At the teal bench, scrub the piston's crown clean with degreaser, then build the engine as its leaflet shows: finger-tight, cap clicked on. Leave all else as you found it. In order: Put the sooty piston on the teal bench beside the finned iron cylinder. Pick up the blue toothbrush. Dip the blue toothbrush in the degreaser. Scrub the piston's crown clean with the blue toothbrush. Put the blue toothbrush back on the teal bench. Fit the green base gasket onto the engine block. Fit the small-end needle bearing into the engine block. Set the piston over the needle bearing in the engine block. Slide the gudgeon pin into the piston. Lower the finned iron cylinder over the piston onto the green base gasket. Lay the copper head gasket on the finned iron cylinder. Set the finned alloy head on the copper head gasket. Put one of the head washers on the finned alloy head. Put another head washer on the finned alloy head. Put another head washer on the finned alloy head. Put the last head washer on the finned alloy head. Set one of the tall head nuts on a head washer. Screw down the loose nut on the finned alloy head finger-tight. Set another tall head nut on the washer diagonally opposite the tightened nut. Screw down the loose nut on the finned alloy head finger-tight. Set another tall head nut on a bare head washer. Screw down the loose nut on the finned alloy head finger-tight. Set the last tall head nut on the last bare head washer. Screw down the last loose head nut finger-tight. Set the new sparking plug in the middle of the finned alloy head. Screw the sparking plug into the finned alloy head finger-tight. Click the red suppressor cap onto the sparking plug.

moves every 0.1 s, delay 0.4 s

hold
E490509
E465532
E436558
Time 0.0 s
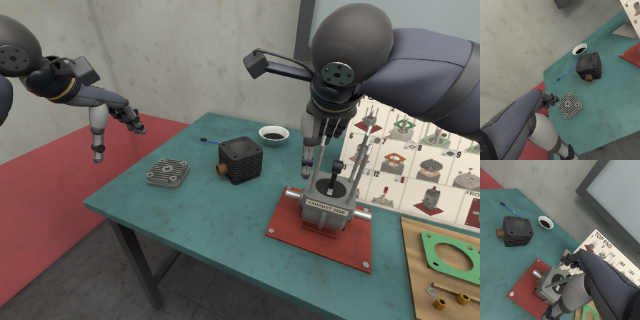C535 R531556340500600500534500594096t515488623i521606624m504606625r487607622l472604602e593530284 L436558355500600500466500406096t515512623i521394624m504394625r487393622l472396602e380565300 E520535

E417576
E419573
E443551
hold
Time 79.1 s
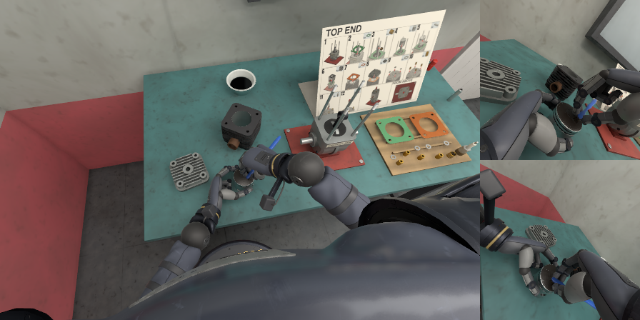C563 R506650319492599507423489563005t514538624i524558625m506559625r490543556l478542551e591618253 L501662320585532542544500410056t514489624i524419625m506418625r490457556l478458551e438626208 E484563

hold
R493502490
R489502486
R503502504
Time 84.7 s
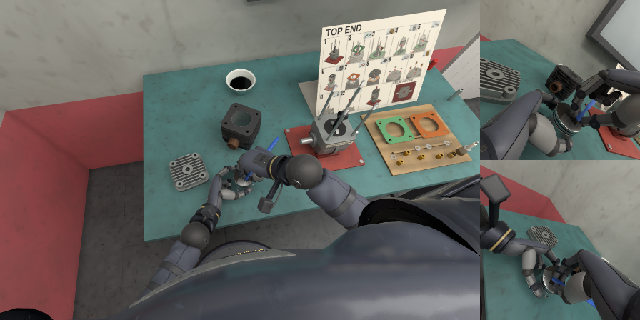C563 R503651316491599506423489563005t514537624i524557625m506559625r490543556l478542551e589619251 L500662319585533542544499410056t514490624i524420626m506419625r490457556l478458551e438626208 E484563

R489501487
hold
hold
R514501517
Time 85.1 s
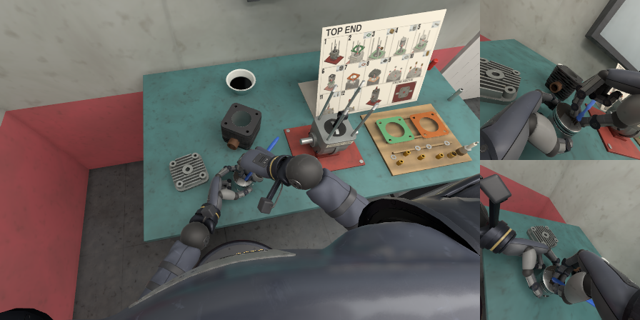C563 R503651315491599506423489563005t514537624i524557625m506559625r490543556l478542551e589619251 L500662319585533542544499410056t514490624i524420626m506419625r490457556l478458551e438626208 E484563

R524501529
R507502509
R485502482
R494502492 Lt503466493m500516497
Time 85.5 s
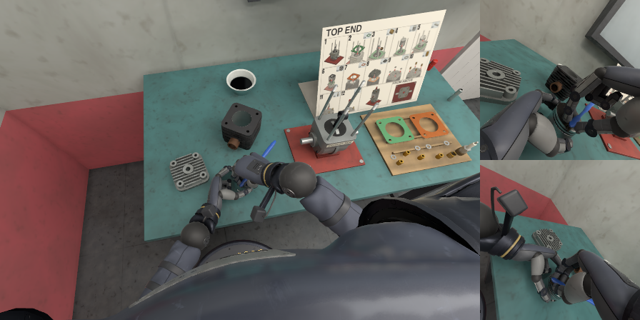C563 R501651313492599506423490563005t514537624i524557625m506558625r490543556l478542551e587620249 L501662319585533542544500410056t514490624i524420626m506419625r490457556l478458551e438626208 E484563

R513502515
R504502505e501500500
R486502482e485507483
R494502492e495502493
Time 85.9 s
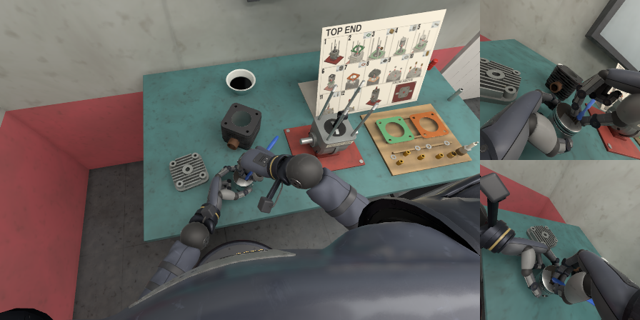C563 R503651316491599507423489563005t513537624i524557625m506559625r490543556l478542551e589619252 L500662319585533542544499410056t514490624i524420626m506419625r490457556l478458551e438626208 E484563

R513501516e511494512
R504502506
R486502483
R494502492
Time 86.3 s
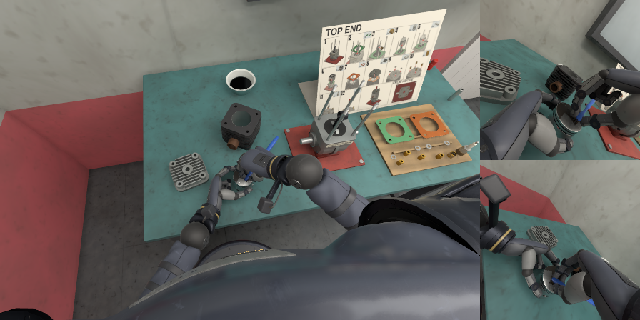C563 R503651315491599506423489563005t514537624i524557625m506559625r490543556l478542551e589619251 L500662319585533542544500410056t514490624i524419626m506419625r490457556l478458551e438626208 E484563

R513502515
R504502506
R486502483
R494502492t505520492m500491496
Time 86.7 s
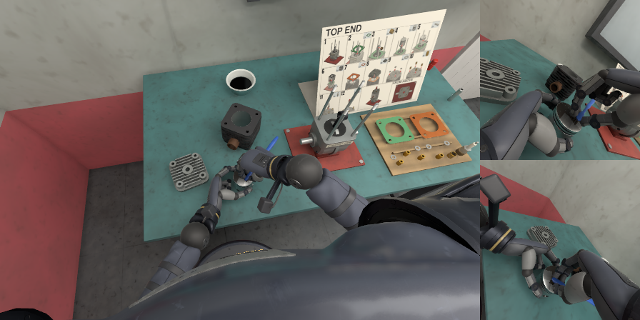C563 R503651316491599507423489563005t513537624i524557625m506559625r490543556l478542551e589619251 L500662319585533542544500410056t514490624i524419626m506419625r490457556l478458551e438626208 E484563

R513502515
R504502506
R486502482
R495502492
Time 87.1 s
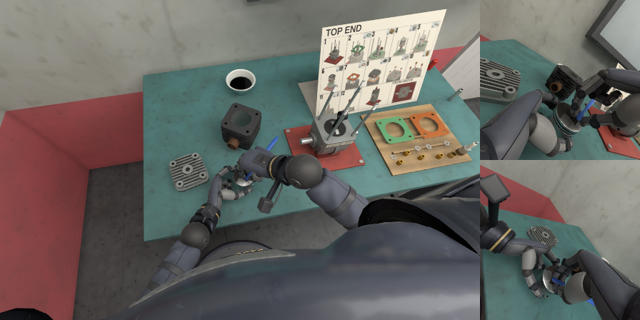C563 R503651316491599506423489563005t514537624i524557625m506559625r490543556l478542551e589619251 L500662319585533542544500410056t514490624i524419626m506419625r490457556l478458551e438626208 E484563

R513502515
R504502506
R486502483
R495502493
